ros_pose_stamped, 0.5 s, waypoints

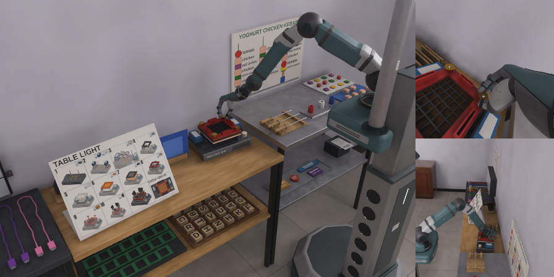R 614 352 119, 0 31 -95, 99 15 5, 15, tips 8 30 123, 23 57 125, 5 64 125. Base. Camera -704 1293 1033, 71 -46 -54, -56 -83 -3
pose: {position: {x: 0.6143, y: 0.3515, z: 0.1194}, orientation: {x: -0.641, y: -0.752, z: -0.119, w: 0.104}}
gripper: {position: 0.0152}
thumb: {thumb_x: 0.0077, thumb_y: 0.0304, thumb_z: 0.1230}
index: {index_x: 0.0233, index_y: 0.0575, index_z: 0.1247}
middle: {middle_x: 0.0050, middle_y: 0.0636, middle_z: 0.1253}
base: {forward: 0.0000, left: 0.0000, turn_left: 0.000}

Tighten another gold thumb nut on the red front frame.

pose: {position: {x: 0.6143, y: 0.3516, z: 0.1193}, orientation: {x: -0.641, y: -0.751, z: -0.119, w: 0.104}}
gripper: {position: 0.0000}
thumb: {thumb_x: 0.0245, thumb_y: 0.0592, thumb_z: 0.1116}
index: {index_x: 0.0209, index_y: 0.0461, index_z: 0.1200}
middle: {middle_x: 0.0050, middle_y: 0.0451, middle_z: 0.1173}
base: {forward: 0.0000, left: 0.0000, turn_left: 0.001}
